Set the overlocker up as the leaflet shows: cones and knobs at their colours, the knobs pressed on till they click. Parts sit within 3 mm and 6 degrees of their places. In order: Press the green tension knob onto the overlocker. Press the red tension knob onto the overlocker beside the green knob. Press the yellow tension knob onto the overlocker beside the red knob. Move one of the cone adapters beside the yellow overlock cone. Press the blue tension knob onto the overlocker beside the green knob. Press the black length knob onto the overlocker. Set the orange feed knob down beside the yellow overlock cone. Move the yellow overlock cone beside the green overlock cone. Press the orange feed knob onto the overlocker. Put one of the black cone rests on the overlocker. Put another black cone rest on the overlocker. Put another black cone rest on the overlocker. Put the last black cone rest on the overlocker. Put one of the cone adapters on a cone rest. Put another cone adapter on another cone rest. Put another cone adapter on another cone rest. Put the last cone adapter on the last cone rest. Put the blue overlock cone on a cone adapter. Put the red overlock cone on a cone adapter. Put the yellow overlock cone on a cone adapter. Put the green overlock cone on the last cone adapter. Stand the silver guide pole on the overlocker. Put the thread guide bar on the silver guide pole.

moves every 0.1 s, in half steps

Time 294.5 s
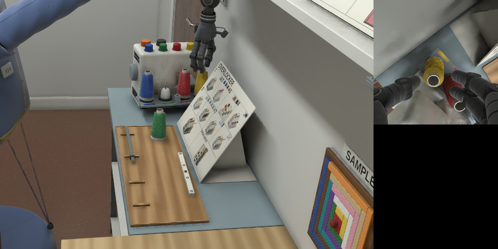C526 R532670735500600500453500412052t500462676i515537677m485537678e446570661

R462442438
R453468420498502501500
R448494414498502501500
R449514413
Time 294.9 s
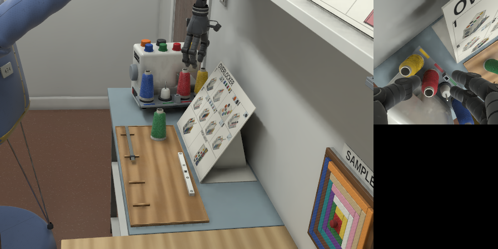C526 R523663720501600500452500412052t500462676i515537677m485537678e442560642

R449524416500502500500
R449530418
R450532420500502503500
R451536422
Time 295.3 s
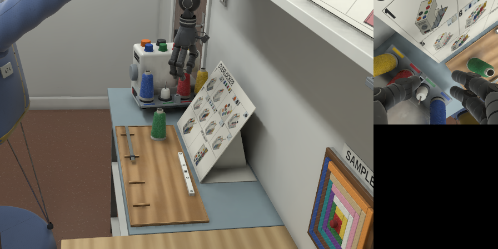C526 R512670701501600500451501413052t500462676i515537677m485537678e440559618

R451538422498502501500e490508416
R451536419e486508417
R451534422498502501500e486510417
R452534423e487514421
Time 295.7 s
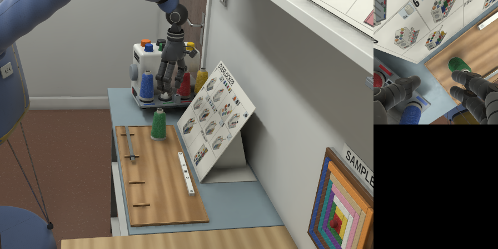C526 R502679684501600500449500414052t500462676i515537677m485537678e437561599

R457532429500502503500e484516428
R465526443e488514443
R475518461
R486508483
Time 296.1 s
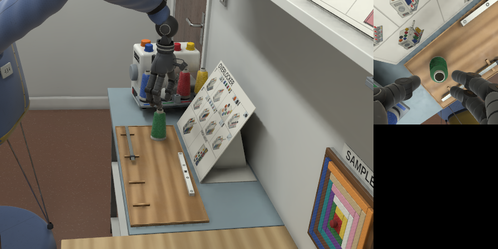C526 R494685671500600500449500414052t500462676i515537677m485537678e433563586

R495502497
hold
hold
hold
hold
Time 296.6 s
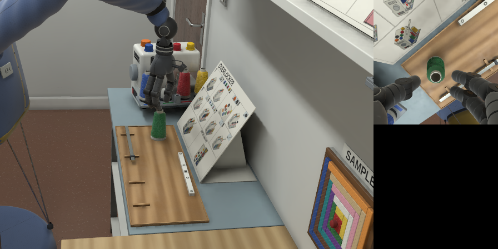C526 R494685670500600500449500414052t500462676i515537677m485537678e433563585

R498496504
hold
hold
hold
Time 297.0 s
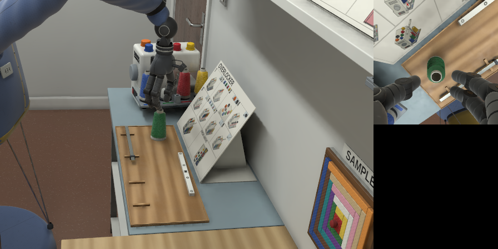C526 R494685670500600500449500414052t500462676i515537677m485537678e433563586

R497516502
R497536502
R497546500
R497544500
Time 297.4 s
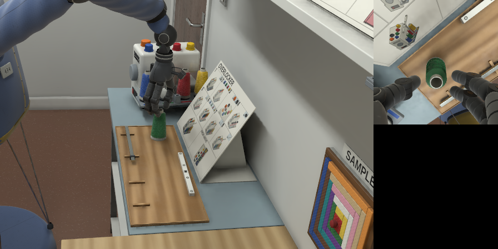C526 R494693670499600500449500414052t500462676i515537677m485537678e436566585

R497538502
R498528501500500497500
R498514501
hold
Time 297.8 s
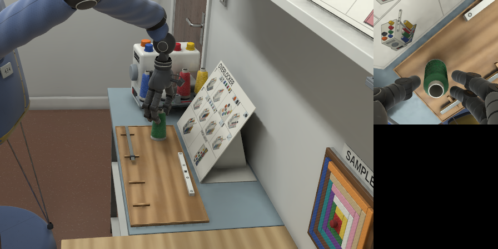C526 R494699670500600500449500414052t500462676i515537677m485537678e439570585

hold
hold
Rt500508500i500493500m500492500
Rt500511500i500489500m500489500
Rt500502500i500499500m500499500
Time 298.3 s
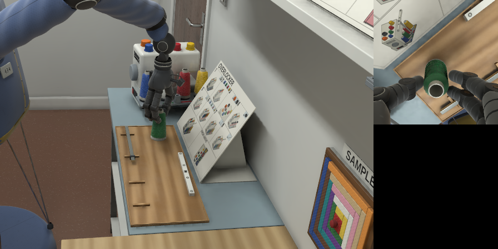C526 R494699670500600500449500414037t500470676i515530677m485529678e439570585

Rt500511497i500491498m500491498
Rt500520493i500485496m500485496
Rt500530488i500477493m500476492
Rt500522491i500483495m500482494
Rt500522491i500482495m500481494
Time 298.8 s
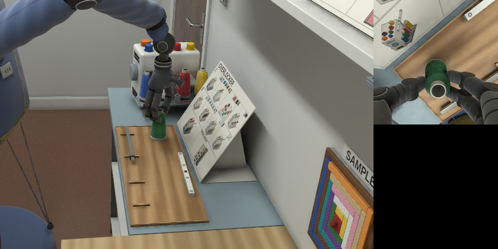C526 R494699670500600500449500414030t500474675i515526677m485527677e439570585

Rt500522492i500483495
Rm500482494
Rt500521492m500482495
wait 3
Rt500520493i500484496m500483495
Rt500519493i500485496m500484495
R498490504500502500500e497496505
R499476506t500518494i500486496
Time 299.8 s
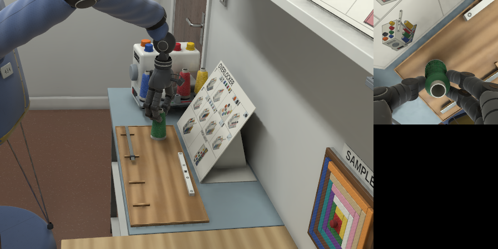C526 R494698671500600500448500415030t500474675i515526677m485526677e438570585

R504456518500508500500m500485496
R508440537500514500500t500517494i500487496m500486496
R513432556500520500500
R516428566498526501500t500516495m500487496
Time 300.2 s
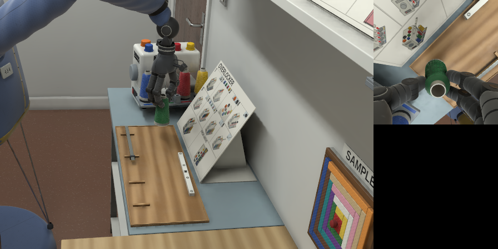C526 R496685679500600500438500421031t500474675i515526677m485527678e437565590

R518428572498530501500i500488497e506476566
R519430576499530498500t500515495e506476569
R516430579499530498500i500489497m500488496e506482569
R515432580500530500500t500514495e506486572
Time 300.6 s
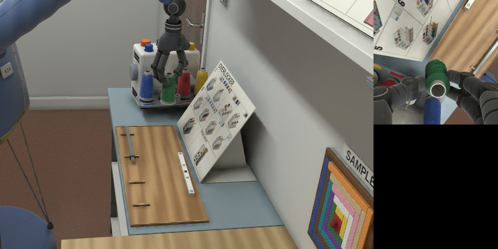C526 R501670695500600499422500438031t500474676i515526677m485527678e438560605

R510438584500530500500i500490497m500489497e505488575
R505444588500528500500t500513496e506490579
R493460592500522500500
R482478593500512500500
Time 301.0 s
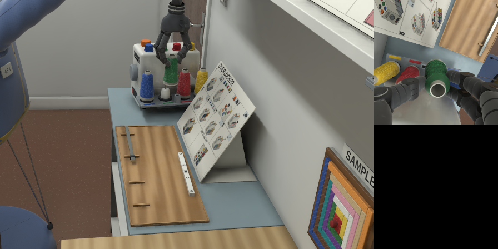C526 R501660714500600500412500453031t500473676i515526677m485527678e438557622

R475498581500506500500
R480512559
R486516534502500499500t500512496i500491497m500490497
hold
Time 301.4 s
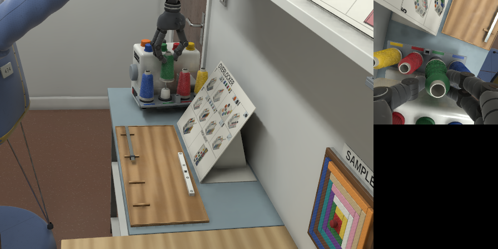C526 R498663725500600500411500454031t500473676i515526677m485527678e441559631

hold
R498496501
hold
hold
R497514502
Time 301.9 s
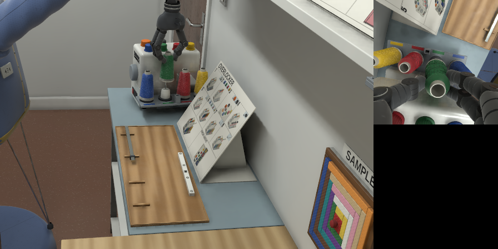C526 R498663725500600500411500454031t500473676i515526677m485527678e441559631

R495528504
R497538505
R497538505
R495538504e515520503
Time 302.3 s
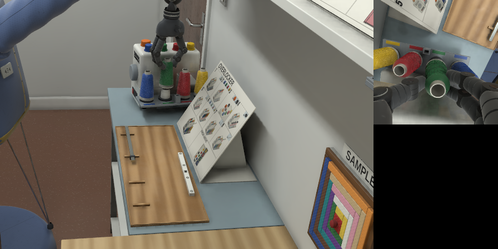C526 R498670725500600500411500454031t500473676i515526677m485527678e444563630

R496538501e514518502
R498538501
R498534501
R497526502
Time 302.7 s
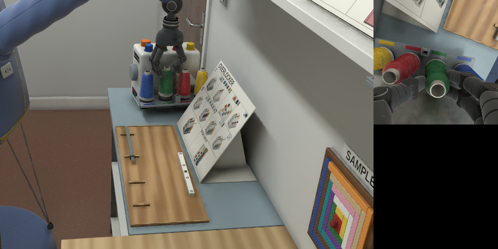C526 R497679725500600500411500454031t500473676i515527677m485527678e447567630

R497516502
hold
hold
R498498501
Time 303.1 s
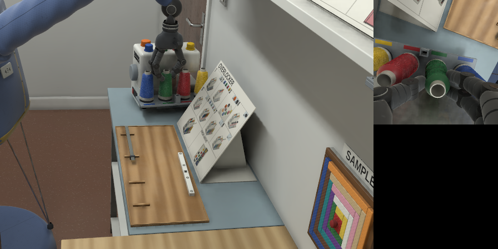C526 R497681725500600500411500454031t500473676i515526677m485527678e448568630

hold
Rt500510497i500493498m500492498
Rt500503499i500497499m500497499
Rt500499500i500501500m500501500
Rt500498500i500502500m500502500
Rt500497500i500503500m500503500
Rt500496500i500504500m500504500
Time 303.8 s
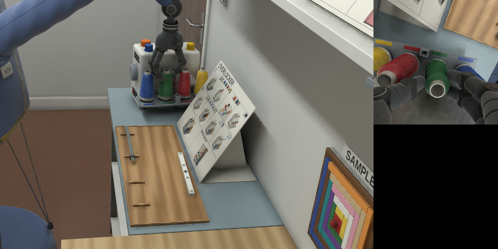C526 R497681725500600500411500454036t500470676i515529677m485529678e448568630

Rt500495500i500505500m500505500
hold
Rt500497500m500503500
Rm500503500
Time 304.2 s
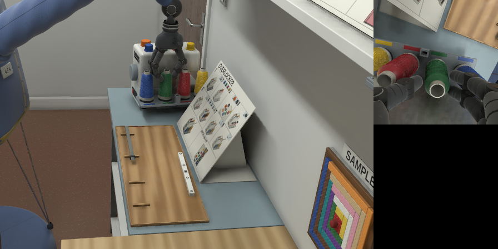C526 R497681725500600500411500454045t500465676i515533677m485533678e448568630

hold
hold
R498494501i500500501
R498480501m500501501
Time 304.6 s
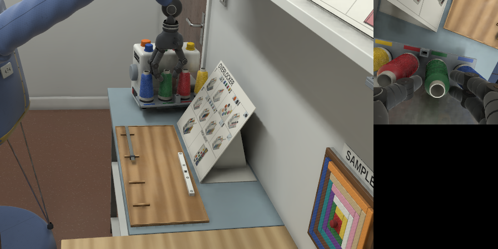C526 R497681725500600500411500454047t500465676i515534678m485535678e448568630

R501466494m500500501
R510460467m500499500
R517464438
R514484415500504500500
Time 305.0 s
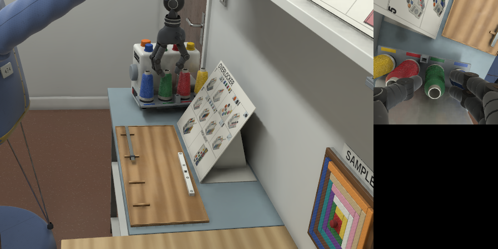C526 R500674718500600500411500454047t500465676i515534678m485534678e445565624

R504508405500506500500e492502422
R489528402498508501500e493510417
R473536407497510500500e494516411
R462542410499510498500e492522409
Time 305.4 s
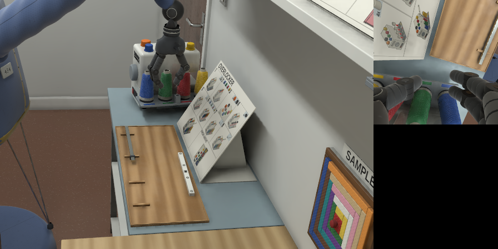C526 R498679697500600500409500460047t500465676i515534678m485534678e443566605

R456544412500510500500e490524409
R455546413498512501500
R453546417498512501500
R451546419498512501500
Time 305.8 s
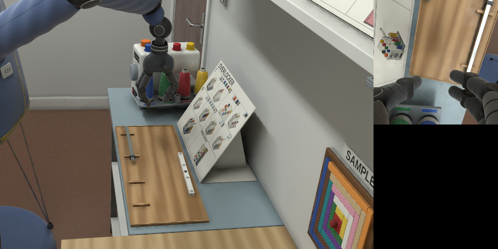C526 R488689678500600500405501467047t500465676i515534678m485534678e440571585

R453546417498510501500e480528419
R453548417498510501500e477528419
R453546417498510501500e474532419
R453544420500510500500e471534421
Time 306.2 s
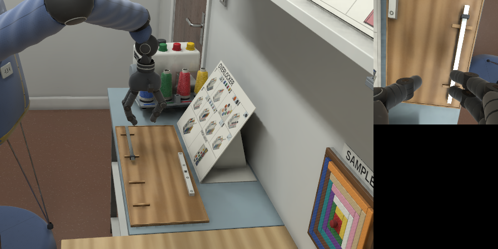C526 R478700660500600500403500475047t500465676i515534678m485534678e434577567

R456542425500510500500e472534425
R466534440e478528446
R475524459498504501500
R487510480
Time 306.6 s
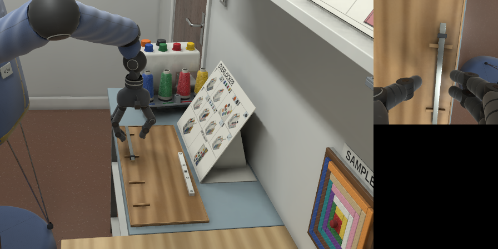C526 R471708646500600501402500480047t500465676i515534678m485534678e428583555

R493500495
hold
hold
R497518502t500503501i500495500m500496500
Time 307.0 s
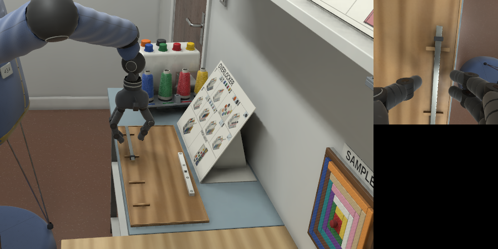C526 R470709645500600500402500480047t500465676i515534678m485534678e428583554

R495536504t500511501i500489500m500488500
R497538505t500502500i500497500m500498500
R497528502t500513496i500489497m500490497
R498514501t500505500i500496500m500495500
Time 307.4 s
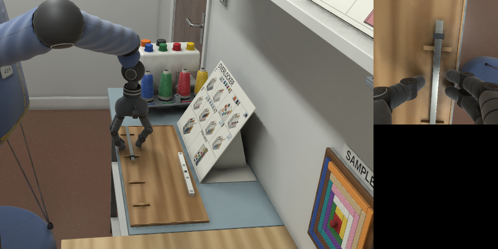C526 R470716646500600500402500480032t500472676i515526678m485527677e432587554

Rt500512497i500491498m500491498
Rt500499501i500500501m500501501
Rt500505499i500495499m500496499
Rt500500502i500498501m500499501
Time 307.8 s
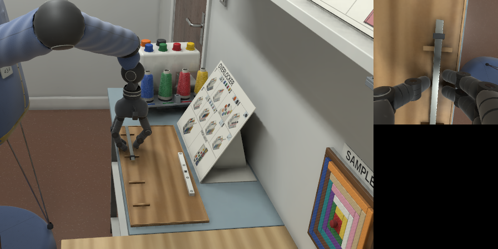C526 R470717646500600500402500480020t500479675i515520677m485522677e432588554

Rt500502501i500497500m500498501
Rt500502501i500497501m500498501
Rt500504501i500496501m500497501
Ri500496500m500496500
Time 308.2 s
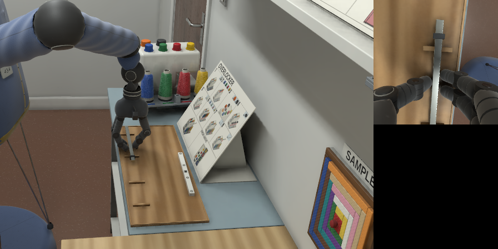C526 R470717646500600500402500480013t500482676i515516678m485519678e432588554

Rt500505500i500495500m500495500
Rt500500499i500499500m500495500
Rm500495500
Rt500508497i500494497m500496498
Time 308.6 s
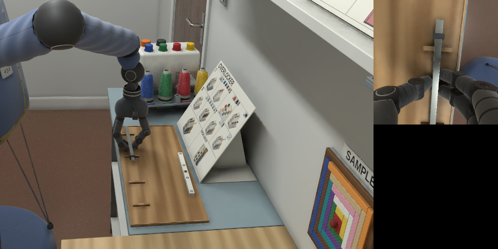C526 R470717646500600500402500480010t500482677i515515679m485514679e432588554

Rt500520492i500486494m500489495
Rt500530486i500478490m500481491
Rt500530484i500476489m500478489
hold
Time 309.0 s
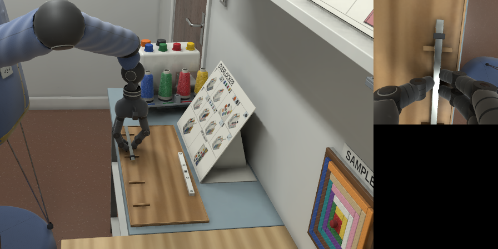C526 R470717646500600500402500480006t500486676i515514678m485514678e432588554

Rt500528485
R497494502
R497480502
R500464503500502500500
R502458506500512500500e487480500
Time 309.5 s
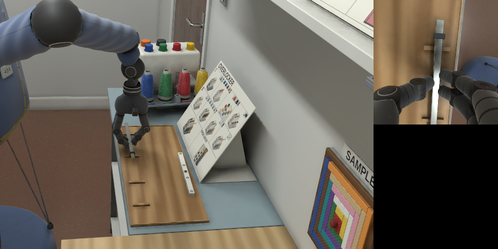C526 R470712646500600500402500482006t500486676i515514678m485514678e430586554

R503462508499524498500e491480505
R506466511499534498500e495488507
R507464512500538500500e497492505
R508464514500538500500e499492508
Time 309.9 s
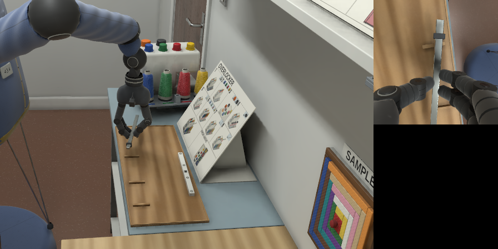C526 R471705648500600500400500507006t500486676i515514678m485514678e429582555

R510466515500538500500e502492509
R512468519500538500500e504494512
R512470519500538500500e504494512
R512472519500538500500e506494513
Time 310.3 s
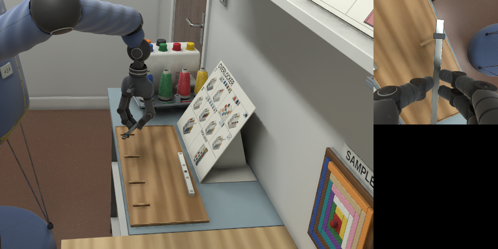C526 R474700651500600500405500532006t500486676i515514678m485514678e429579558

R515470519500538500500
R515470522500538500500
R515472522500538500500
R515472522500538500500
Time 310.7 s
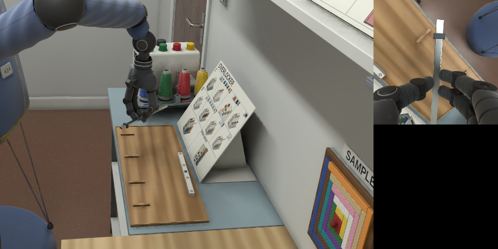C526 R477694655500600500418500558006t500486676i515514678m485514678e431578562

R515474522500538500500
R516474523499538498500e509494521
R516476523498538501500e507488525
R516474523497536502500e503474536
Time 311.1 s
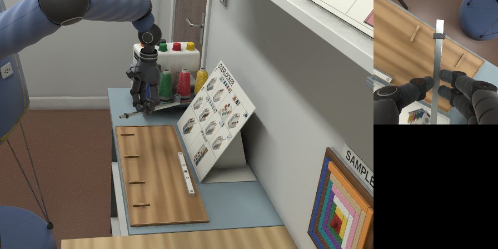C526 R482688660499600500441500581006t500486676i515514678m485514678e432576566

R516476523497536505500e503464546
R516476523493534511500e512472554
R517480522491532515500e515472567
R517482522492532519500e513470571
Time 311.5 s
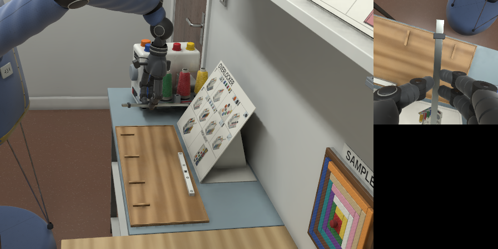C526 R486684664490599496463500593006t500486676i515514678m485514678e434568579

R516478520492532519500e518482565
R516480520494532518500t500527485m500477488e522492557
R516482520495532519500e515488562
R516482520496532521500e516494556
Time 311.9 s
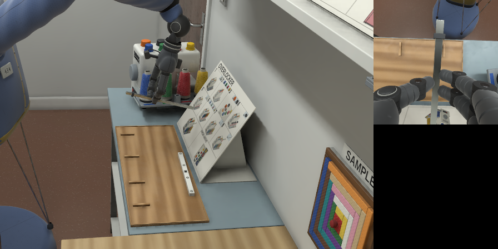C526 R489681667476597496484500599006t500486676i515514678m485514677e437564592

R517482522498532520500e523508545
R518482519499532521500e517502545
R516482518500532520500e517504540
R516482520500532520500e521516527
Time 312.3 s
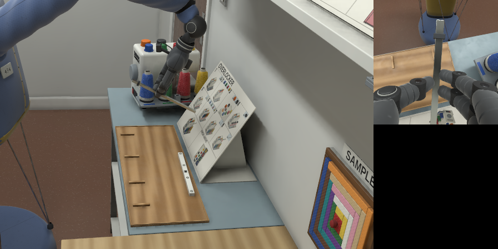C526 R493676672460591504511500599006t500486676i515514678m485514677e440564601

R516484520503534520500e520518520
R516484518505532522500e516516513
R516482518505532519500e519526498
R515482519506532518500e524542479
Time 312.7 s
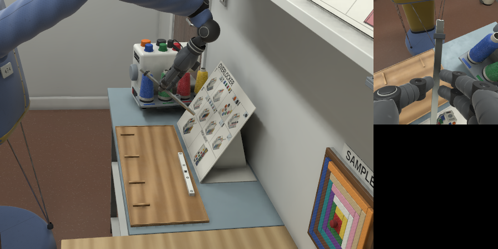C526 R497673676449584518535501594006t500486676i515514678m485514677e444568603

R514484517508532519500e521546466
R514482517510532520500e519548452
R515482519512534519500e521562436
R513484520511534517500
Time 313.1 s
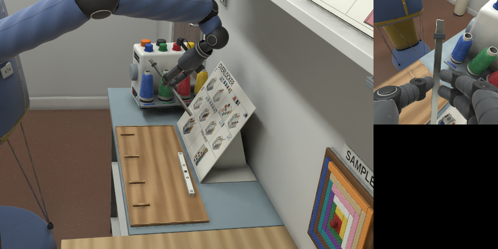C526 R500670680445575537556501583006t500486676i515514678m485514677e447578593

R514484517512532516500
R512484519515532516500
R512484519517534515500
R512484519517534515500
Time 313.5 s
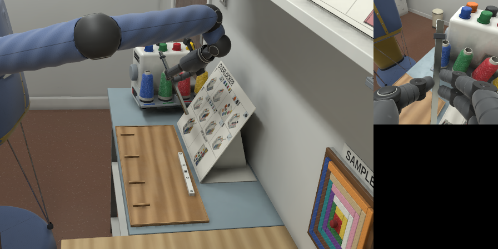C526 R503667684447565554572501570006t500486676i515514678m485514677e451599574

R512484519518534514500
R510486520520534512500
R509486521520534510500
R509484521520534510500t500527486i500475488e479630428
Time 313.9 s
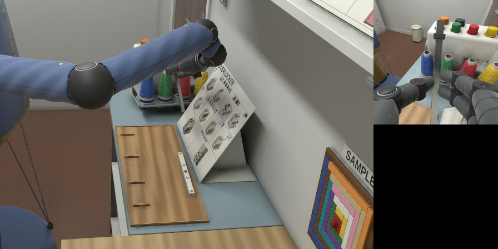C526 R506664689459552575588500548006t500486676i515514678m485514677e450627557

R509484524522534508500e473624437
R510486525525530509500e477628452
R511484530527522509500e486620473
R514486537531514511500
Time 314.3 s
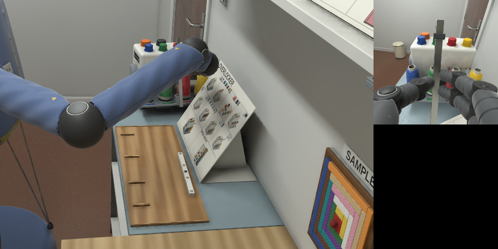C526 R509660695471535589595500531006t500486676i515514678m485514677e446650548

R514486547536506510500
R512488554539502510500
R508490555540502512500
R501498553533502510500
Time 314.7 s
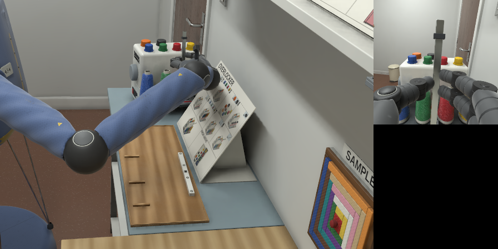C526 R512658704470512595595501530006t500486676i515514678m485514677e447673553

R496502549523502507500
R489504544514500502500
R487508538e504526518
R491502525e499514508
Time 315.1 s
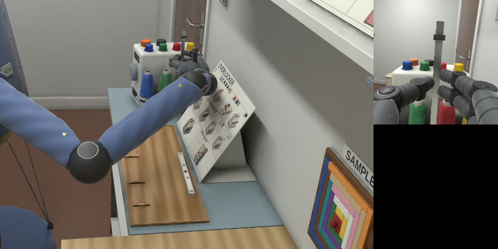C526 R511659713470501595595500530006t500486676i515514678m485514677e448684558

Re498510504
hold
hold
R497498502500502500500
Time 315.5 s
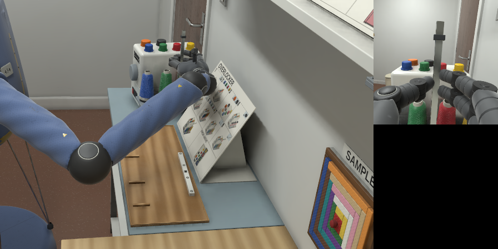C526 R510659714471500596596500529006t500486676i515514678m485514677e449685559

R497500505501500502500
R497504505503500500500
R498506507
R497506505503500500500
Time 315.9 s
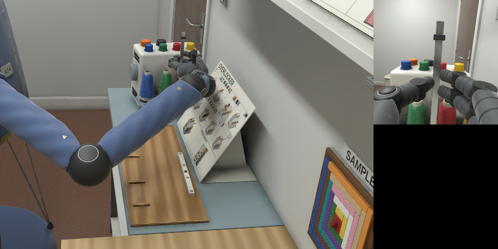C526 R510660715471499596596499529006t500486676i515514678m485514677e448687559

R495506507503500500500
R497508505503500500500
R497506505
R497504505
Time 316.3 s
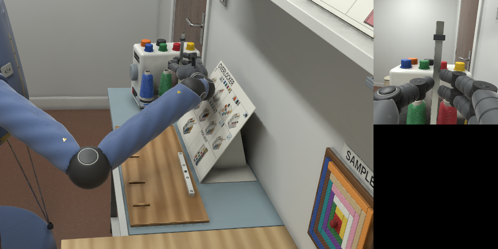C526 R510662716471497596596499529006t500486676i515514678m485514677e448689560

R497502505
R498502504
R498504504e498498497
R497504502
